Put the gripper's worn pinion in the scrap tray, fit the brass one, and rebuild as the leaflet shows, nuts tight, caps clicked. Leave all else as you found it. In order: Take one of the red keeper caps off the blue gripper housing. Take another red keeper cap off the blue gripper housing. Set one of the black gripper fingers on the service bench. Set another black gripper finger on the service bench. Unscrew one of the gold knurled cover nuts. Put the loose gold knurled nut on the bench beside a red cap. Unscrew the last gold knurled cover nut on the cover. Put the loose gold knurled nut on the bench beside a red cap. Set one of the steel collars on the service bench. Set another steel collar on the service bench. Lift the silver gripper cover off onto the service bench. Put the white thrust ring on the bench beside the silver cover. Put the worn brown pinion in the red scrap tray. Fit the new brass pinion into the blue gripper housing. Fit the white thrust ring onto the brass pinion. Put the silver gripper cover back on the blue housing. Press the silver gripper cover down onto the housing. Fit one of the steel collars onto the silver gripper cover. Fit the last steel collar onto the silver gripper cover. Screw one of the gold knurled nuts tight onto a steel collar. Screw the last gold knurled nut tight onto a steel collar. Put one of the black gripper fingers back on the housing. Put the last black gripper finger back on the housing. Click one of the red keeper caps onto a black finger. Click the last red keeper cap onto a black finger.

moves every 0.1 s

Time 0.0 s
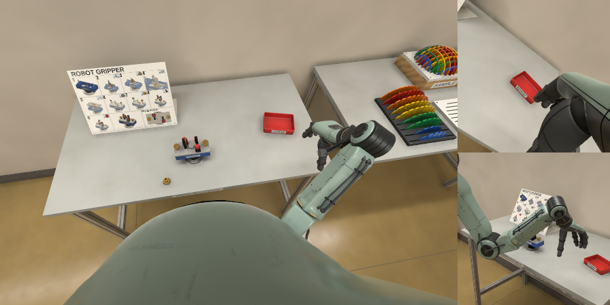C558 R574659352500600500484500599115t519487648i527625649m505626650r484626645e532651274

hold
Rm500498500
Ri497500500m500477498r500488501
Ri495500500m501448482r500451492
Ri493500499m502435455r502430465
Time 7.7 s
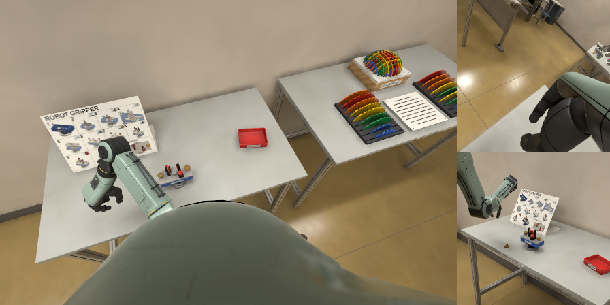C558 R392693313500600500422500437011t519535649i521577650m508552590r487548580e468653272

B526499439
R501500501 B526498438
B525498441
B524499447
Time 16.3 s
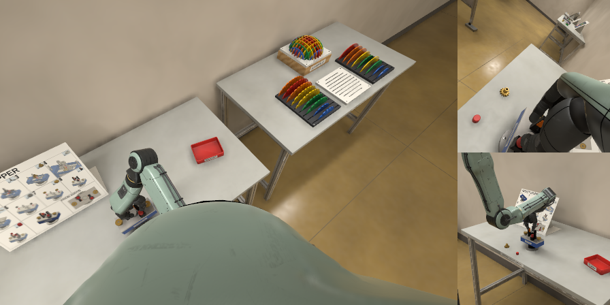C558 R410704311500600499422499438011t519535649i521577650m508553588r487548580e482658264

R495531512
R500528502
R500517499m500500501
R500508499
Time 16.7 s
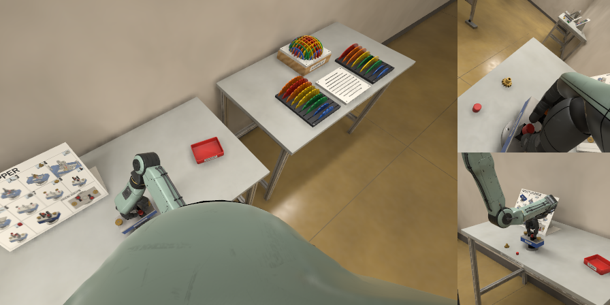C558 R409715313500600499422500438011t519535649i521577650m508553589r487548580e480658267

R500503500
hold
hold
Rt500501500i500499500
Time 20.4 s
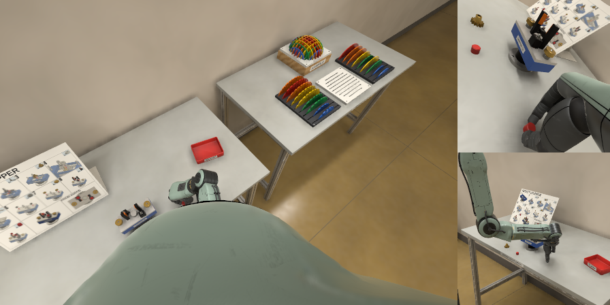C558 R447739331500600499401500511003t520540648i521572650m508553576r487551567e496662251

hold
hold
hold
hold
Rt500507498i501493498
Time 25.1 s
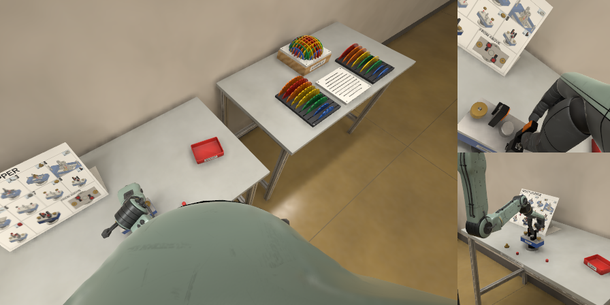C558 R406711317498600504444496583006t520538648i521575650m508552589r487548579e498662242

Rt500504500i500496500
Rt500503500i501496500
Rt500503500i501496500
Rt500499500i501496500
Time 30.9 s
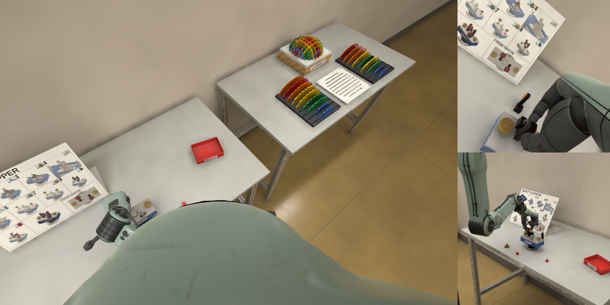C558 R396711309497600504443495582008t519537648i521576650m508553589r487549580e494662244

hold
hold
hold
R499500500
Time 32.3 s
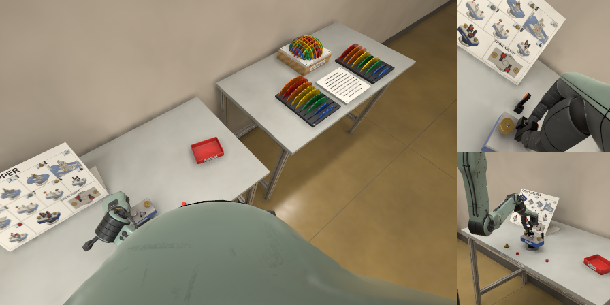C558 R395711308497600504443495582003t520540649i522570650m508553589r487549580e494662244

Rt500504499i500496499m500500499r500500499
Rt501509497i501492497m500500496r500500496
Rt501513496i502489496
Rm500500496r500500496
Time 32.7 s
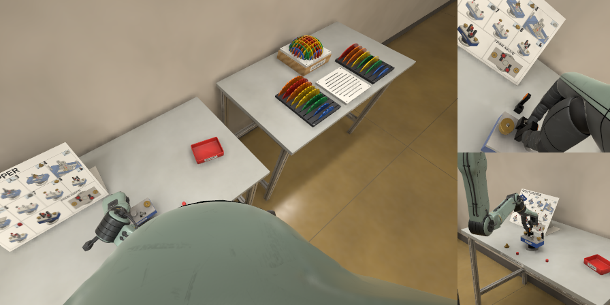C558 R395711308497600504443495582001t520541648i522569650m508553586r487549576e494662244

R500496500t501512497i502489496m500500496r500500497
R500490500m500500496r500500497
R500479500m500500496r500500497
R500467500m500500496r500501497
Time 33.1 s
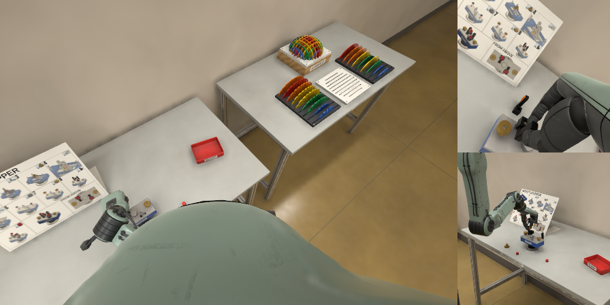C558 R395706308497600504443495582000t519542648i522569650m508553581r487549573e493662244

R492466492
R478476478m500500497r500501497
R467488468m500501497r500501497
R462500465
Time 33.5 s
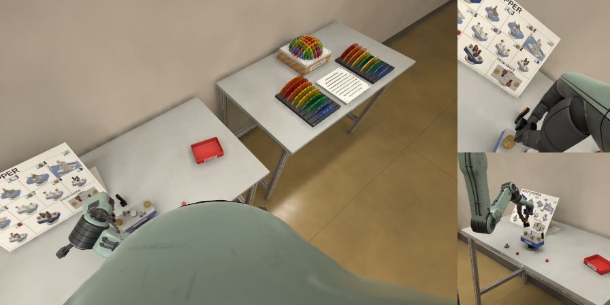C558 R387696300497600504444495582001t519541648i522569650m508553577r487550569e487661246

R465515468
R474531474t502512496m500500499r500501499
R483543482
R490549490
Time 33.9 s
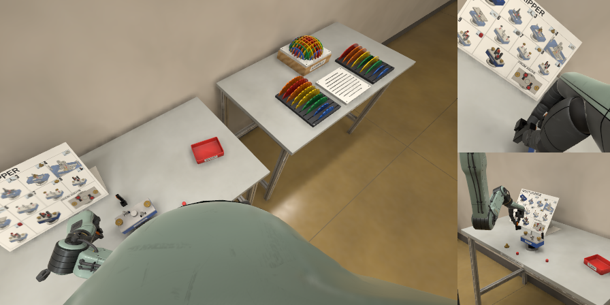C558 R375708288498600504443495582001t519542648i522569650m508554576r487551568e481661246

R495549495
R498546498
R500536499
R501523500
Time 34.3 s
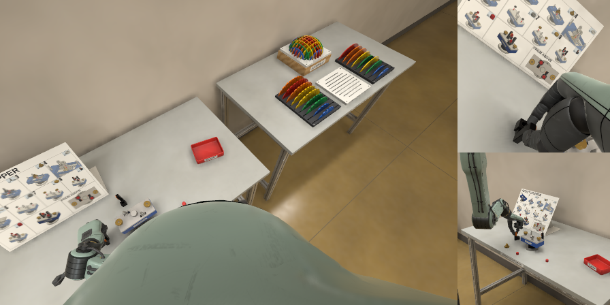C558 R373727287498600504443496582001t519542648i522569650m508554576r487551567e479660246

R501512500
hold
R502504500t503512497
hold
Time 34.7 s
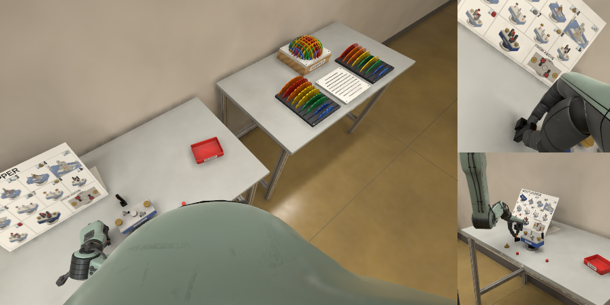C558 R372729287497600504443495582001t519542648i522569650m508554576r487551567e478660246

hold
R500500500500500500500
hold
hold
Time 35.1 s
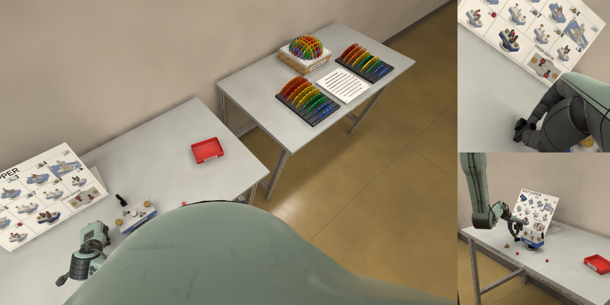C558 R373729287497600504443495582001t519541648i522569650m508554576r487551567e479660246

hold
R500500500
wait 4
Rt502506498i501495498
Rt499500500i500499500
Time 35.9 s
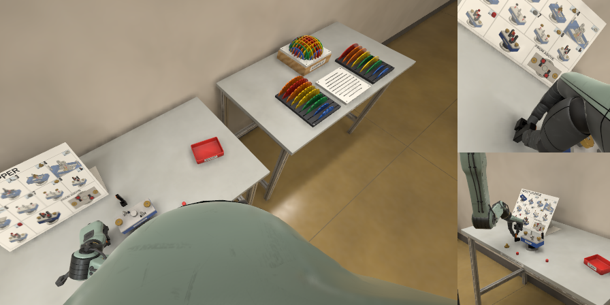C558 R373729287497600504443495582001t519541648i522569650m508554576r487551567e479660246

Rt500499500i500501500
Rt500499500
Rt500499500i500501500
Ri500501500
Rt500495500i499505500m500500501r500500501
Rt501493500i499508500m500500502r500498506
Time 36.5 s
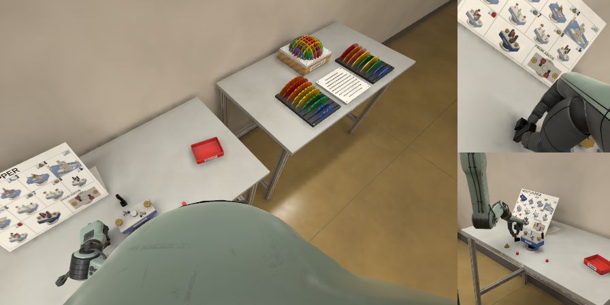C558 R373729287497600504443495582008t519537648i522574650m508554576r487551568e479660246

Rm500499508
Rt500497500i499504500m500499506r500499506
Rm499499509r500499506
Rm499500506r500499506
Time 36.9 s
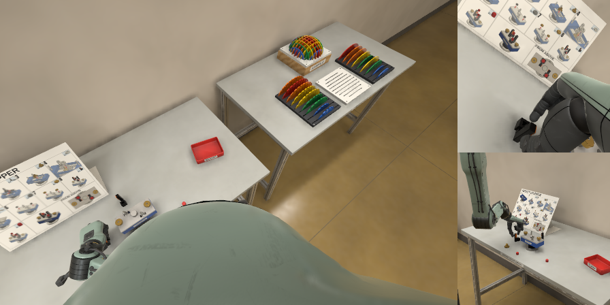C558 R373729287497600504443495582014t519533648i521579650m508552585r487549576e479660246

R501498500m500500506
R502495501
R502488501500500499500m500500502r500500501
R502477501
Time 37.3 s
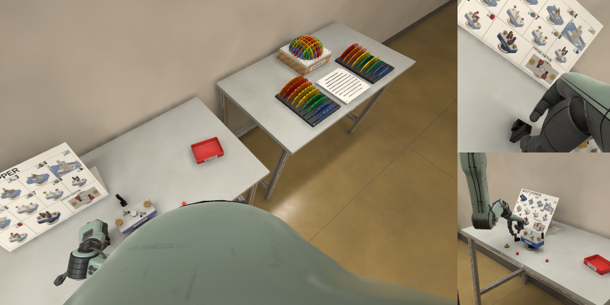C558 R373725287497600504443495582014t519532648i520580650m508552589r487548580e480660246

R503469504499496499500
R507466509499489499500
R512470515499484499500
R515479519499483499500
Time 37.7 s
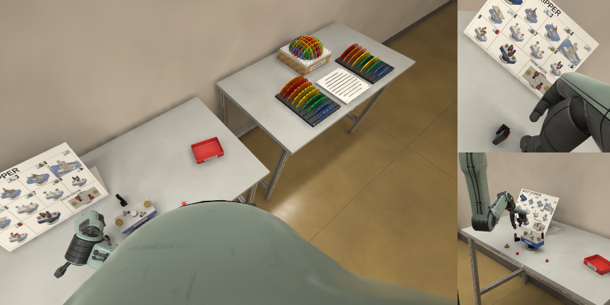C558 R377711292498600502429497571014t519533648i520580650m508552589r487548580e484661246

R517488522499484499500
R518494523499484499500
R521500525499484499500
R523503529499484499500
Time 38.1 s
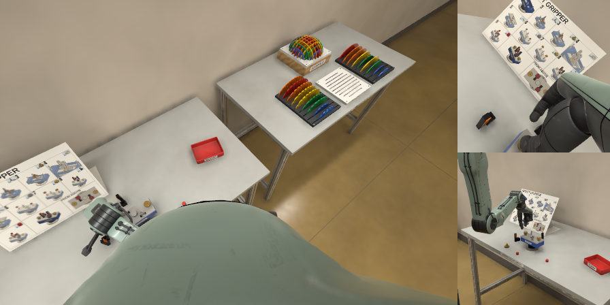C558 R386709302499600500414499551014t519533648i520580650m508552589r487548580e489661247

R521509526499487499500
R515519518500493499500
R508523510
R503519503
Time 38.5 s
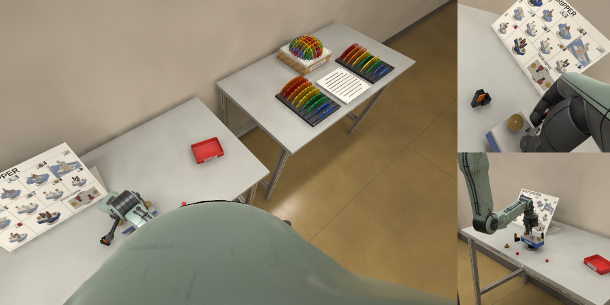C558 R391717309500600500410500543014t519533648i520580650m508552589r487548580e489661249

R500510500
R500504499
hold
hold
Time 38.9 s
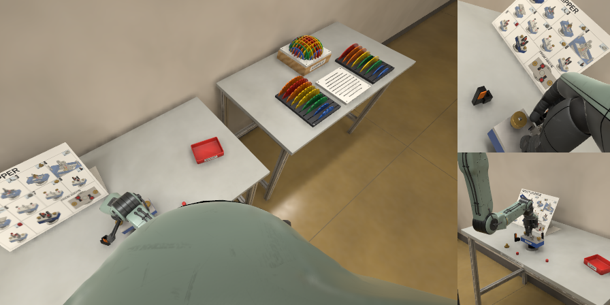C558 R391719309500600500410500543014t519533648i520580650m508552589r487548580e489661249

hold
R506500495
R510500487
R501500473
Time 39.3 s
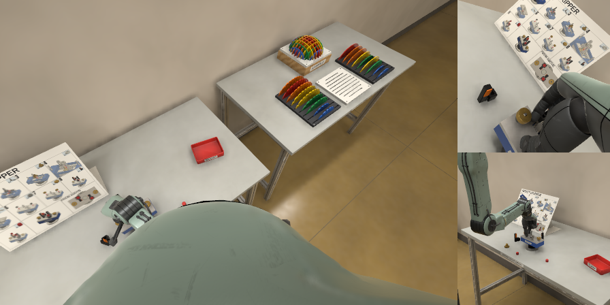C558 R394719305500600500410500543015t519533648i520581650m508552589r487548580e492662246

R487499465
R474501478499500500500
R471502503i502488498
R486500528i500496499
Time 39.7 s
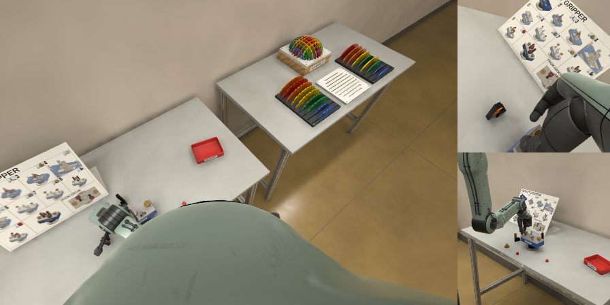C558 R384719302500600500410500543015t520531649i521579650m508552589r487548580e488661249

R509500538i500499500
R527499522i499501501
R530498499t489512499
R514500473t497506499
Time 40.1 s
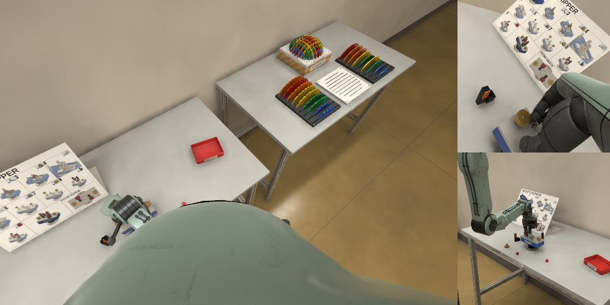C558 R393719305500600500410500544015t519533649i520580650m508552589r487548580e491662246

R491500462t499501500
R473501477t500499500i501494499
R470502503t501499500i502487498
R486499529i501496499
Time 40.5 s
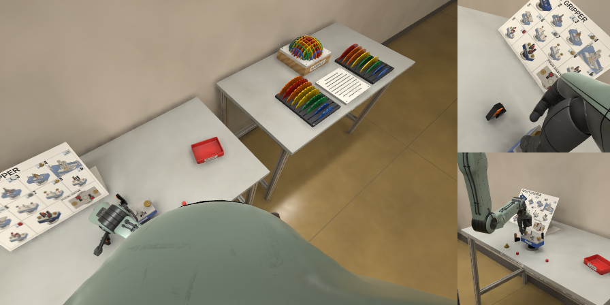C558 R384719302500600500410500543015t521532649i521579650m508552589r487548580e488661249

R510499539i500499500
R527499522t493504499i500501500
R531499498t486512498
R514501473
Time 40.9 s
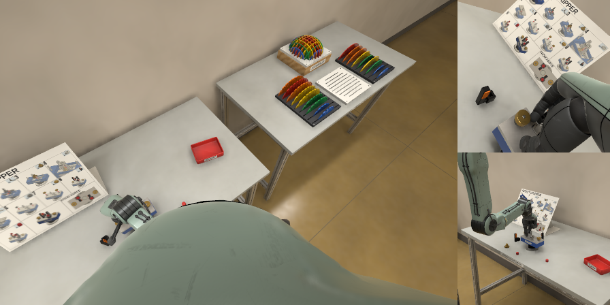C558 R393719305500600500410500544014t519533648i521580650m508552589r487548580e491662246

R491500463t499501500
R473501477t501499500
R470501502i501488498
R486499528i500496499
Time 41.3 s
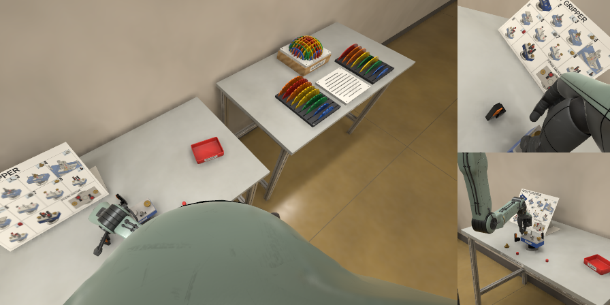C558 R384719302500600500410500543015t521531649i520579650m508552589r487548580e488662249

R510500538i500499500
R527499522t493504500i500501501
R531498499t490512499
R514501472t497506499
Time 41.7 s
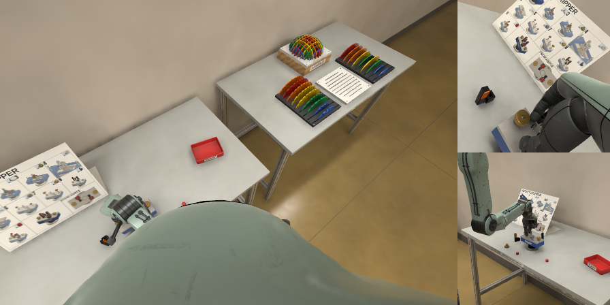C558 R393719305500600500410500544015t520532649i520580651m508552589r487548580e491662246

R491500462t500501500
R473501477i501494499
R470502503i502488498
R487499528i500496499
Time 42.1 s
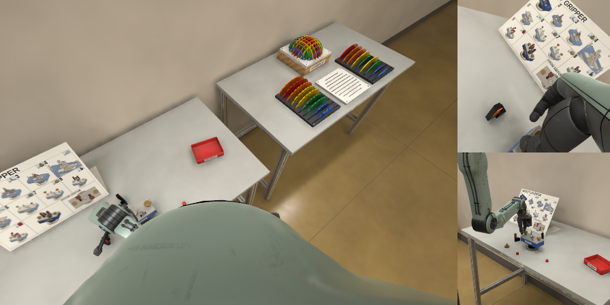C558 R384719302500600500410500543015t521531649i521579650m508552589r487548580e488661249

R510499538i500499500
R527499522t492504499i499501500
R531498499t489511498i500501500
R514501473t496506499
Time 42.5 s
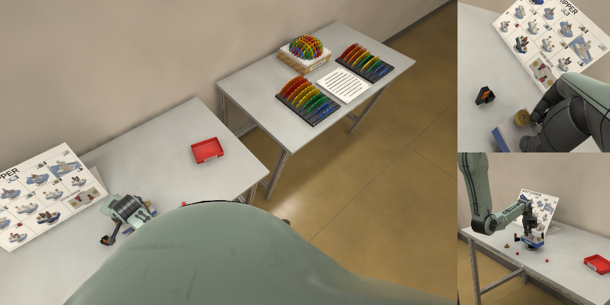C558 R393719305500600500410500544015t520532649i520580650m508552589r487548580e491662246

R491500462t499501500
R473501477
R470502503t501499500i502488498
R487499528i500496500
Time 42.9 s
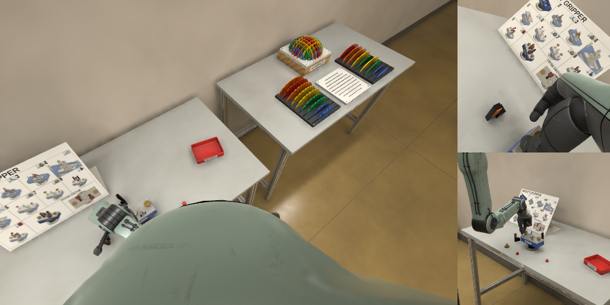C558 R384719302500600500410500543016t521531649i521579650m508552589r487548580e488661249

R510499538i500499500
R527499522t492504499
R531498498t489512499
R514501472t496506499
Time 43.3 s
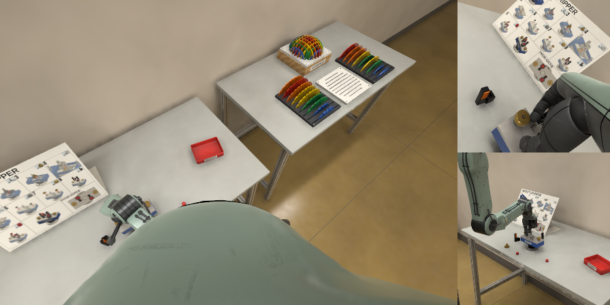C558 R392718307500600500410500544015t520532649i521579650m508552589r487548580e491662247

R491501462t499501500
R473501477
R470501503t501499500i502488498
R487499528i500496499
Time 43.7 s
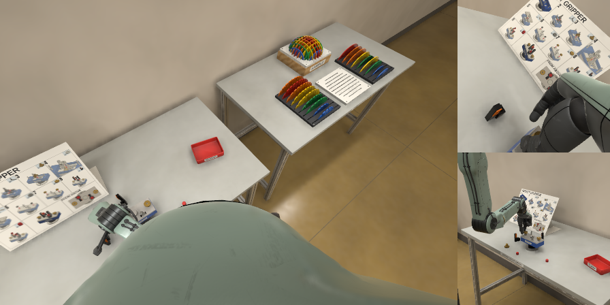C558 R384719302500600500410500543015t521531649i521579650m508552589r487548580e488661249

R508500539i499500500
R511500530
R504498516t487513498
Rt494513498
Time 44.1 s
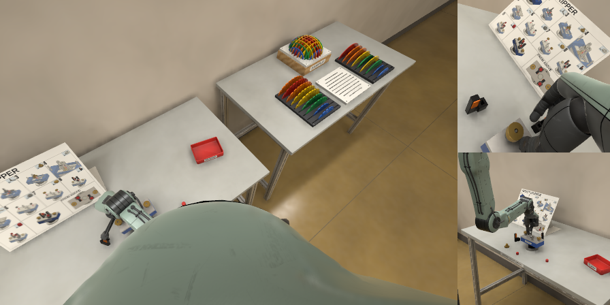C558 R386718310500600500410500544015t519532649i520580650m508552589r487548580e485661251

Rt498504499
Rt501500500
Rt502498501
hold
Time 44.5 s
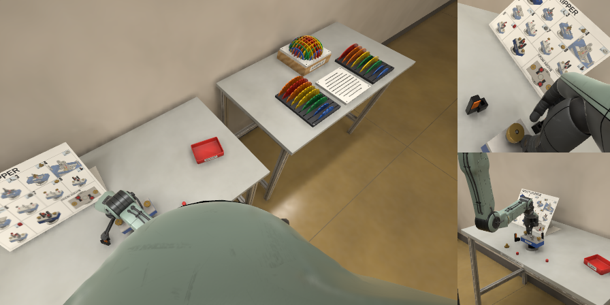C558 R386718311500600500410500543013t519534649i520580650m508552589r487548580e485661252

R501500500t501498500
R500500499
R500500499
hold
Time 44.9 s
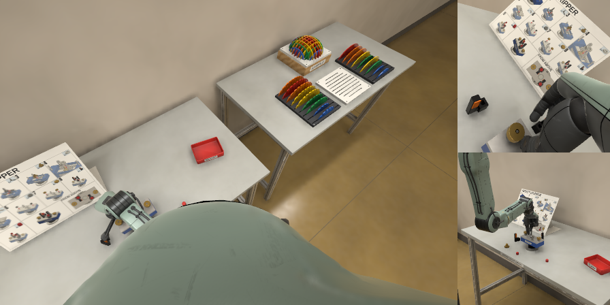C558 R387718310500600500410500543015t519532648i520580650m508552589r487548580e486661251

hold
R517500492t500501500
R528500482
R514500469
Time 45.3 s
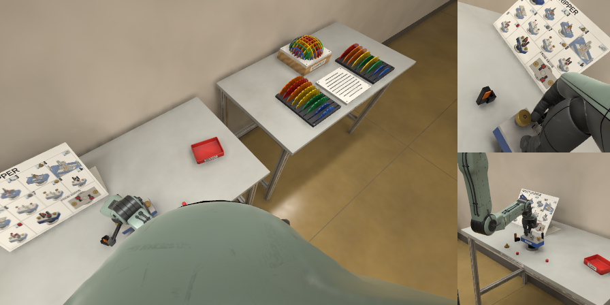C558 R394718305500600500410499544015t519533648i520582650m508552589r487548580e492662246

R491499463
R475501478i501491499
R470502504i502486498
R485500529i501495499
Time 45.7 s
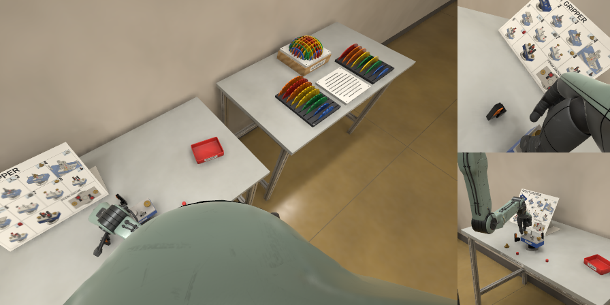C558 R384719301500600500410500543014t520532649i520579650m508552589r487548580e489662248

R509499538i500499500
R528499522i500501500
R531498499t489511498
R514501472
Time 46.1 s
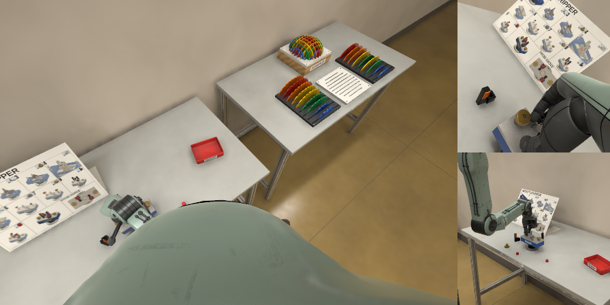C558 R393718305500600500410500544014t519533648i520580650m508552589r487548580e491662246

R491500462t500501500
R474501476
R470501503i502487499
R486499529i500496500
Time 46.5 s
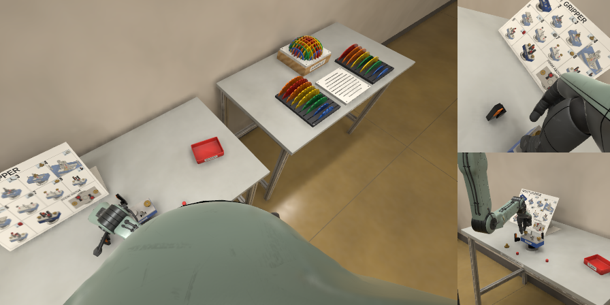C558 R384718302500600500410500543014t520532649i521579650m508552589r487548580e489662249

R510500538i500499500
R528500522i499501500
R531498498t489510499
R514500472t496505499
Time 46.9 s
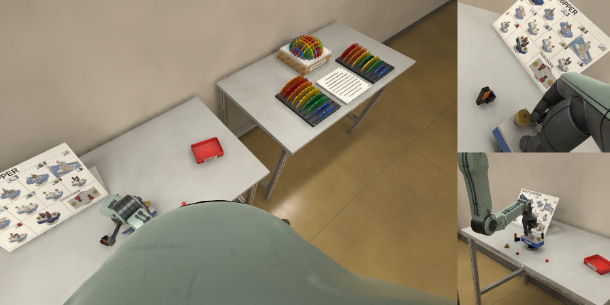C558 R393718305500600500410500544015t519532649i520581650m508552589r487548580e491662246

R491500462t499501500
R474501477i501493499
R471502503t501499500i502487498
R487500528i501496499
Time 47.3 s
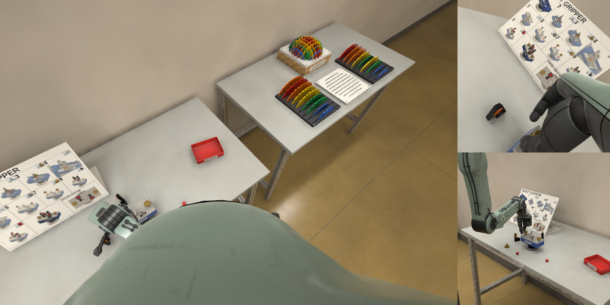C558 R384718302500600500410500543015t520532649i520579650m508552589r487548580e489662248

R510500538i500499500
R527499522
R530498498t489511498
R514501472
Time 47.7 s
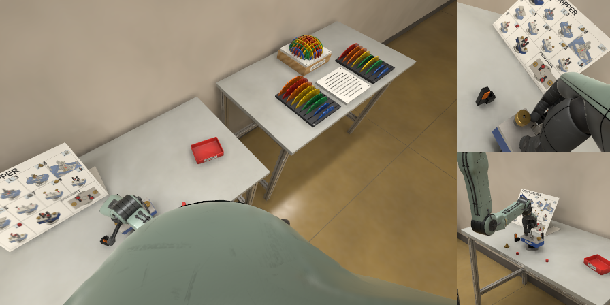C558 R393718305500600500410500544015t519532648i520581650m508552589r487548580e491662246

R491500462t500501500
R474501476
R471502503i502487498
R487499529i500496499
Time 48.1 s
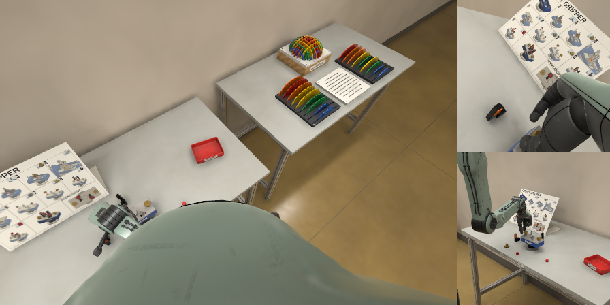C558 R384718302500600500410500543015t520532649i521579650m508552589r487548580e489662249

R510499538i500499500
R527499521i500501500
R531499498t489511498
R514501472t497505499
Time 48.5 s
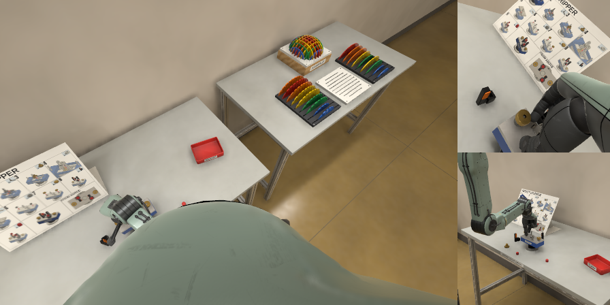C558 R393718305500600500410500544015t519532648i520581650m508552589r487548580e491662246

R491500462t499501500
R474501477
R471502504i501488498
R487499529t501500500i500497500
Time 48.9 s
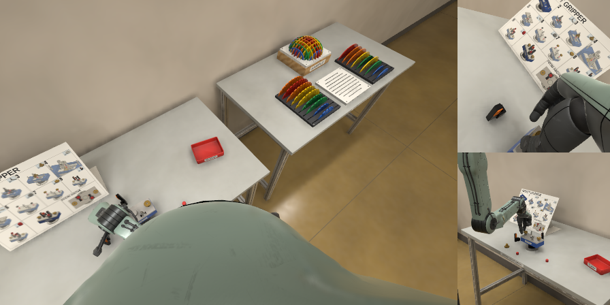C558 R384718300500600501410500544014t519533649i521580650m508552589r487548580e489662249

R510500539
R527499522t494503499i499501500
R530498497t491512498i500501500
R514501471t498504499
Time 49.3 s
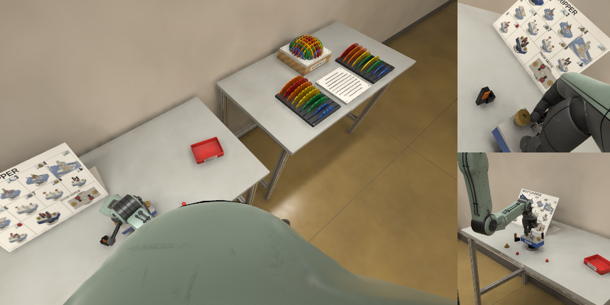C558 R393718305500600500410500544015t519533648i520580650m508552590r487548580e491662246

R491500461t500501500
R474501477i501493499
R471502505i501488498
R487500530i500496499
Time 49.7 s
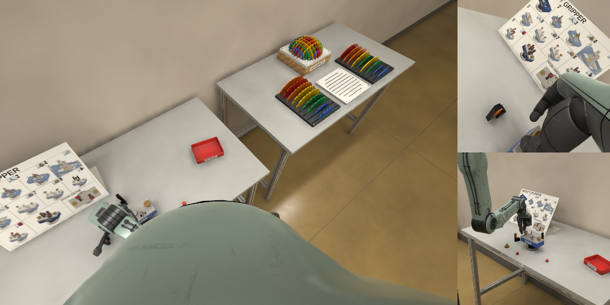C558 R384718302500600500410500543014t520532649i521579650m508552589r487548580e489662248

R508500540i500499500
R511499529
Rt492513498i500501501
hold
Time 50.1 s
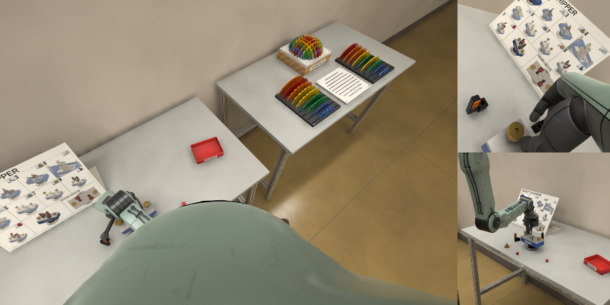C558 R386718310500600500410500543014t518533649i521580650m508552589r487548580e485661251

Rt500501500
R500500499
hold
R501500501
